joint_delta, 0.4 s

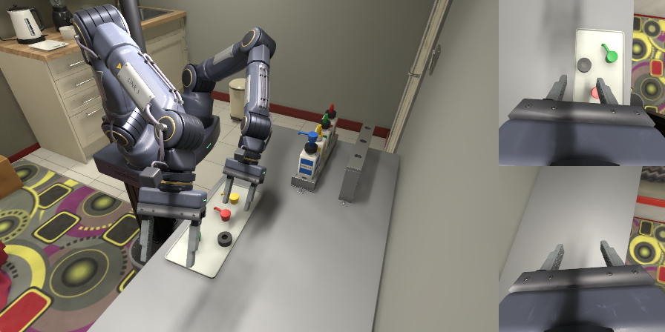R joints -9 21 -37 85 -44 49 69, 495 -538 265, 19 -59 -79, -95 -31 0, 72. L joints -21 64 28 78 -23 35 -39, 463 -231 109, 0 -56 -83, -100 -1 1, 57. Torso joints 527. Base. Camera 766 -763 722, -35 71 -62, 90 44 0

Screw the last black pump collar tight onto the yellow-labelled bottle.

R499500500500500501501500 L418548419513499341628500 B500500500
